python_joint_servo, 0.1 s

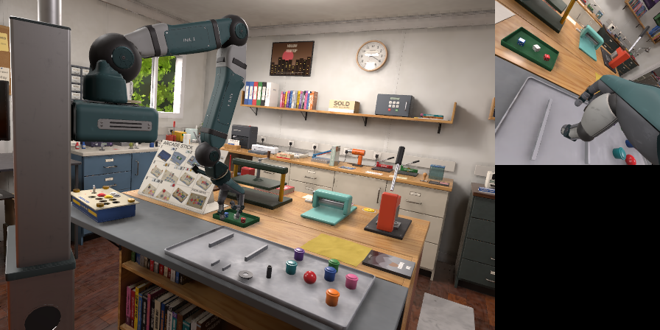R joints -2 62 132 -51 1, 439 30 107, 0 1 -100, 100 3 0, 28, tips 15 17 124, 15 77 125, 6 44 74. Torso joints 860. Base. Camera -138 -836 452, 58 80 -16, 82 -57 9
arm.servo_j([-0.038, 1.088, 2.302, -0.889, 0.009])
arm.gripper.move(0.028)
arm.move_thumb(0.015, 0.017, 0.124)
arm.move_index(0.015, 0.077, 0.125)
arm.move_middle(0.006, 0.044, 0.074)
torso.move(0.860)
base.move(0.000, 0.000, 0.000)

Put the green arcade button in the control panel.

arm.servo_j([0.084, 1.084, 2.231, -0.820, -0.004])
arm.move_thumb(0.016, 0.017, 0.124)
